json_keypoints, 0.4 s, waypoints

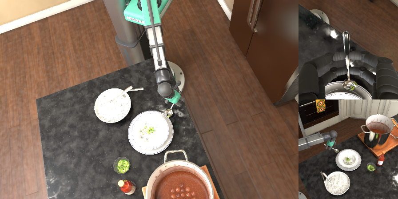R 480 -520 97, 7 26 -96, 99 -17 3, 4, tips 18 -11 130, 18 9 130, -18 8 131, -18 -9 131. Camera 840 -1079 1526, -32 31 -90, 88 46 -15
{"arm": {"points": [471.9, -550.2, 212.9, 468.4, -517.6, 96.8, 492.4, -521.6, 97.5], "thumb": [18.4, -11.3, 130.3], "index": [18.4, 9.0, 130.4], "middle": [-18.4, 8.4, 130.9], "ring": [-18.4, -9.0, 131.1]}}

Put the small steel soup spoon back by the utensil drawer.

{"arm": {"points": [500.7, -569.3, 209.6, 488.9, -557.5, 90.4, 508.2, -552.2, 90.7], "thumb": [18.4, -7.4, 127.4], "index": [18.4, 4.7, 128.3], "middle": [-18.4, 4.1, 128.4], "ring": [-18.4, -5.0, 129.0]}}
